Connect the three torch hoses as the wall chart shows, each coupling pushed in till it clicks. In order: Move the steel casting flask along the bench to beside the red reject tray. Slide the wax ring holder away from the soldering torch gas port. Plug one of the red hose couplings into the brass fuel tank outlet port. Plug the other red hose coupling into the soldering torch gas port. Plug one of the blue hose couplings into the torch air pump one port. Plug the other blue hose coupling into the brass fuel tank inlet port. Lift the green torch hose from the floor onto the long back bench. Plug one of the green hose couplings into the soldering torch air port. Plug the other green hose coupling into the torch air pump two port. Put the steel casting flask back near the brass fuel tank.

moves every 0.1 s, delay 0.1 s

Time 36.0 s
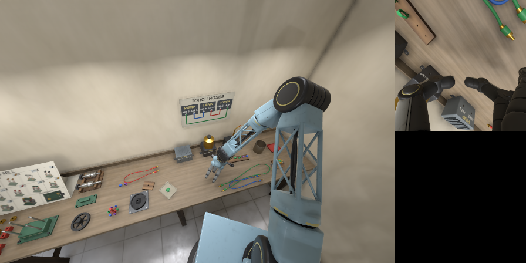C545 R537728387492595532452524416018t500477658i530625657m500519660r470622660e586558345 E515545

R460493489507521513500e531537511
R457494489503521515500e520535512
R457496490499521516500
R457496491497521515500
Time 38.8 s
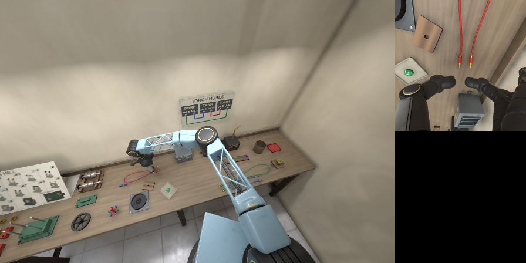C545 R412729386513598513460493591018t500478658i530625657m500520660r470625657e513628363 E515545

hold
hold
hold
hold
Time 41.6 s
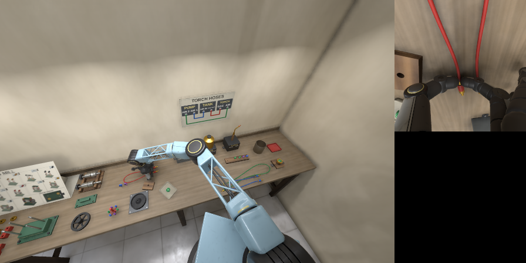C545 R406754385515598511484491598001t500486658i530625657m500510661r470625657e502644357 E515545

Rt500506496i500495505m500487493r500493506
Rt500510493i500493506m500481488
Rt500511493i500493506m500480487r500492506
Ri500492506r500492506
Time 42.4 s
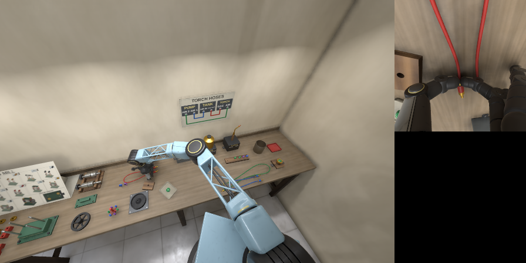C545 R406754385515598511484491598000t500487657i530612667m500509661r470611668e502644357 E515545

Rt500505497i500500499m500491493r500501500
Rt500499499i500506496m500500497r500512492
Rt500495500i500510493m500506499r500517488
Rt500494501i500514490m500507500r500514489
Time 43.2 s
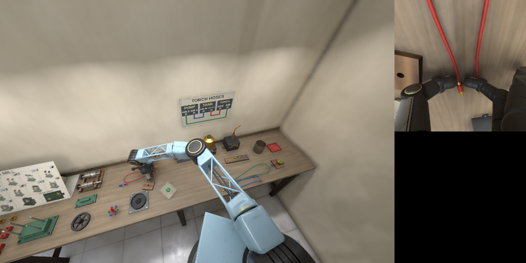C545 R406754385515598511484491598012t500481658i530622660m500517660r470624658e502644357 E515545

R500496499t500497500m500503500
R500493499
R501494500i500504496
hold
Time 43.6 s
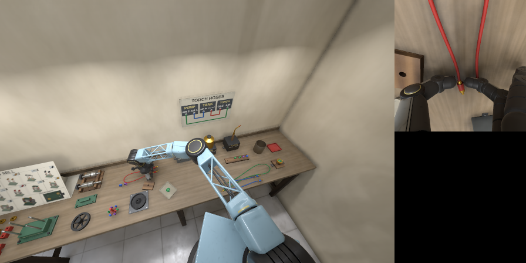C545 R406753385515598511484491598016t500479658i530622659m500519660r470625657e502643357 E515545

hold
R500499500
Rt500498500m500501500
R498501499500501500500t500497500m500502500
R497503498500502499500
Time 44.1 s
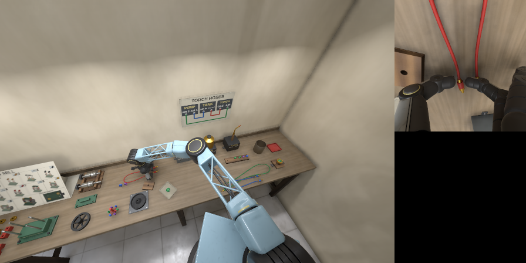C545 R406752385515598511484491598019t500478658i530622659m500520660r470625657e502643357 E515545

R498504498
R499504499
R501503500
R501501500
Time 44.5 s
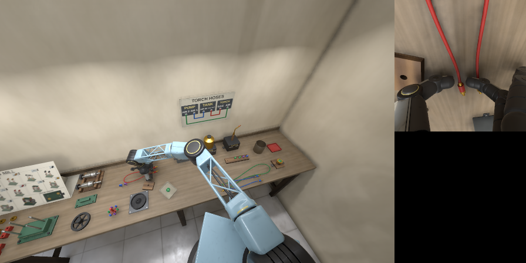C545 R405754385516598511486491599022t500476658i530622659m500521660r470625657e500644356 E515545

Rt500503500i500503497m500498500
Rt500506500m500495500
hold
Rt500504500m500495500
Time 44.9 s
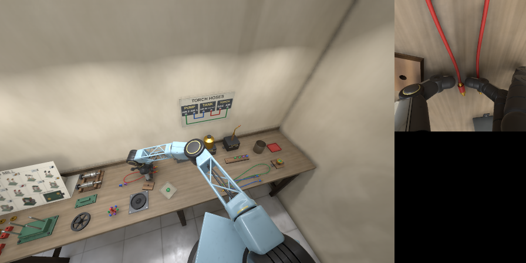C545 R406754385516598511485491599016t500479658i530621660m500519660r470625657e500644356 E515545

Rt500503500m500495500
Rt500503500m500495500
Rt500503500m500495500
Rt500504500m500495500
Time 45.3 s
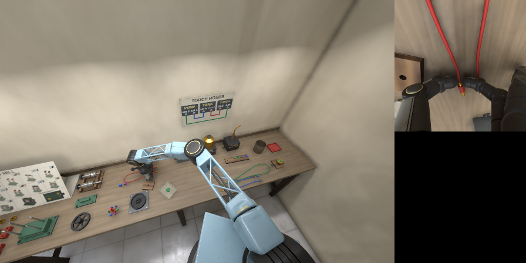C545 R406754385516598511485491599006t500483658i530621660m500513660r470625657e500644356 E515545

Rt500504500m500495500
Rt500504500m500496500
Rt500505500m500495500
Rt500505499m500494499
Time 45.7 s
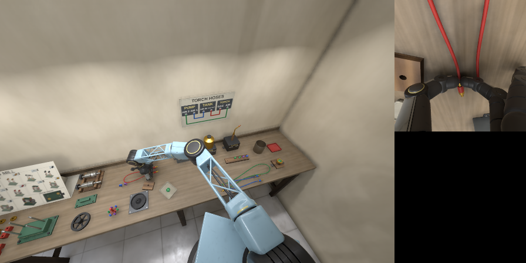C545 R406754385516598511485491599000t500486659i530621660m500509661r470625657e500644356 E515545

Rt500501498m500498498
Rt500506496i500502498m500490494r500497503
Rt500511493i500498501m500483489r500494505
Rt500514492i500494505m500479486r500493506
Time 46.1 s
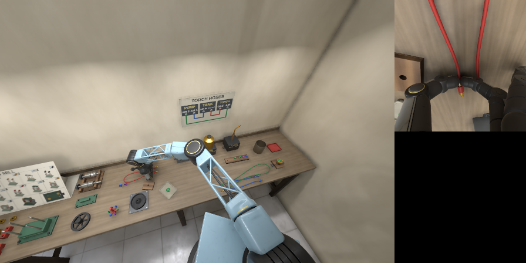C545 R406754385516598511485491599000t500486659i530620661m500509661r470623658e500644356 E515545

Ri500493505r500492506
Ri500495504r500492506
Ri500496503r500492506
Ri500498501r500492505
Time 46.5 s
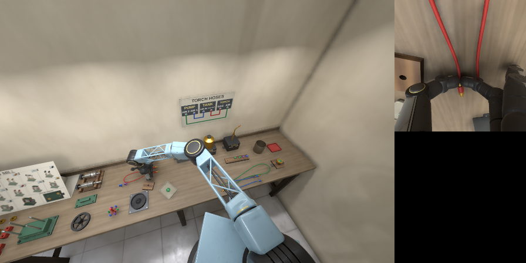C545 R406754385516598511486491599000t500487659i530610669m500509662r470614665e500644356 E515545

Rt500513491r500492505
R500499500500501500500r500492505
R502494501500504500500i500495503r500492505
R505489503499507500500i500494504r500492504e506498503
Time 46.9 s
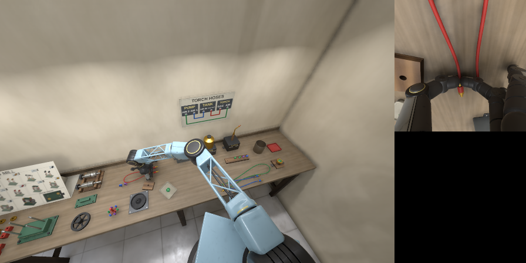C545 R406754385516598511487491599000t500487659i530609669m500509662r470604672e500644356 E515545

R511484509499508500500t500512492i500494504m500480487r500494503e512494506
R517481513500507500500t500508495i500496502m500486492r500494502e517489509
R523473516500505500500t500507495i500499500m500488493r500495502e524483513
R524465515500503500500r500497501e526478513
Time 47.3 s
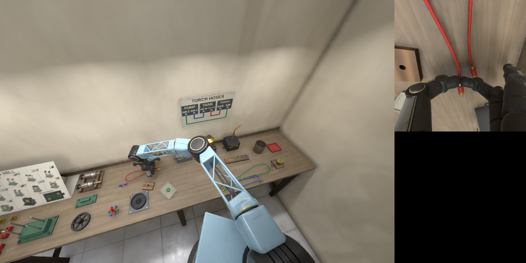C545 R411747389517598509497491600000t500487659i530602674m500509662r470596676e505641359 E515545

R519455512i500498501m500487492e523471511
R512446506t500509494i500496502m500485491
R506443501e512469505
R503440499499498499500t500511493m500483489r500501500e510468502
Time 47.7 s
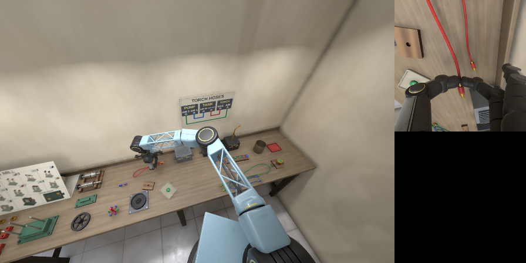C545 R419727393517598510499490600000t500487659i530600674m500509662r470594676e515629364 E515545

R505442496499497499500i500498501m500481488e510469502
R508443493500496499500t500513492i500498501m500479487e514468502
R517445491500495500500t500513491m500478485e523464503
R528452489499493500500e534467504
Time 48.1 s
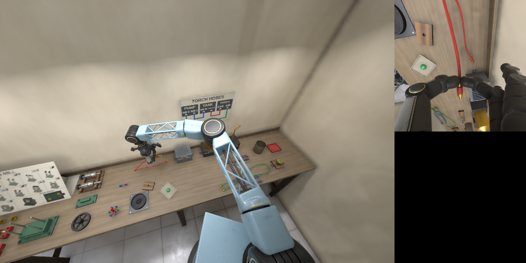C545 R421703391517598510494490599000t500487659i530598675m500509662r470595676e521616365 E515545

R539460488499490501500i500499500e547472506
R546469487500487503500
R547478487503485506500i500498500e563460499
R546486487505483508500e563447490
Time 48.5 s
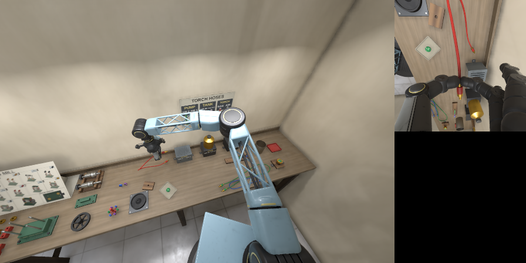C545 R438687385511598514478488597000t500487659i530596676m500509662r470595676e541602367 E515545

R545492487506483509500e564454487
R544496488508484510500e567474488
R543498489509485510500e568485487
R544498488511485508500e566488484
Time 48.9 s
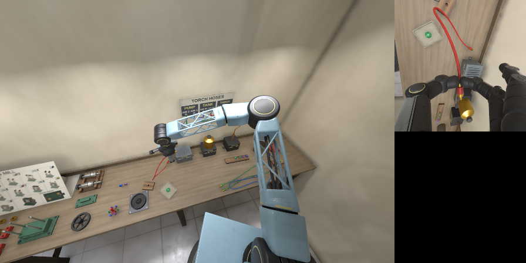C545 R456684380493596527458473587000t500487659i530595676m500509662r470595676e568584362 E515545

R545497487512484506500e564490481
R550498485511484503500e562489477
R555498485510484499500e558485472
R556498486507484494500e550481469
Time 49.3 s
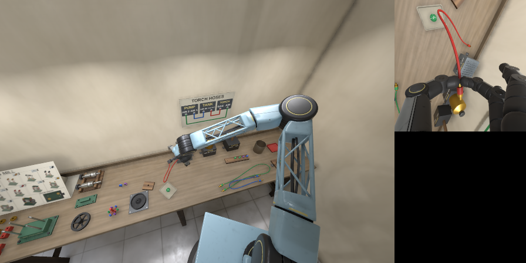C545 R476683375479589539442456568000t500487659i530595676m500509662r470595676e595579354 E515545

R556500487505485490500e541478468
R556504490504485488500e534478468
R556509494503485487500t500511493i500501500m500482488e531481470
R554515499503486487500t500509494i500503499m500485491r500503498e527487474
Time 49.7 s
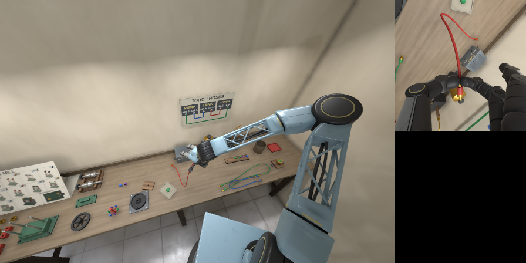C545 R504684369482589542420462546000t500487659i530595676m500509662r470595676e618568337 E515545

R551522505503486487500t500507496i500507497m500488493r500507497e522493480
R546529511503486487500t500507495i500508496r500509496e517501488
R541534517502486488500t500508495i500507496m500487492r500508496
R535539522498485488500i500505497m500486492
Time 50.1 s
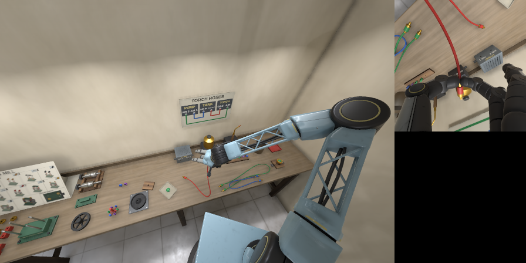C545 R522694372489590543407475528000t500487659i530602673m500509662r470603673e625567331 E515545

R528542525494484489500t500509494m500485491
R521542527491485491500i500501500r500500499e490511515
R517540527489485492500t500510494i500499501m500484490r500499501e488513518
R514537524489485495500t500510493i500498501m500483489r500498501e478504518
